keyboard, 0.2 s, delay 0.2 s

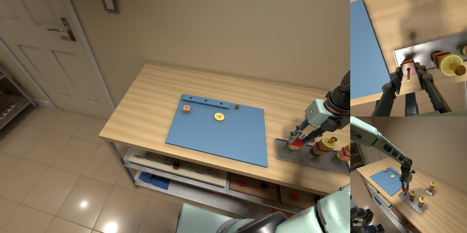R 477 557 337, 0 100 1, 97 0 -25, 35. Base. Camera 659, 0 78 63, 100 0 0

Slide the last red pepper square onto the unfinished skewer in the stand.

> z11
